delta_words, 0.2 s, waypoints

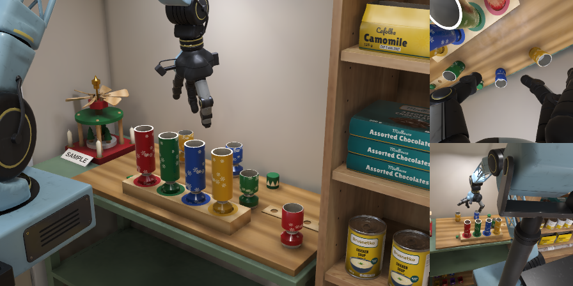R -45 493 1431, 9 99 7, -32 -4 95, 80, tips 0 -52 176, 30 124 157, 0 51 178, -30 124 158. Camera 717, 0 38 93, 100 1 0

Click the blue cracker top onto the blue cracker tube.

R right 55 down 23 away 24 tipaway 3 ccw 15 tipright 2 open 1t500500500i500500500m500500500r500502498
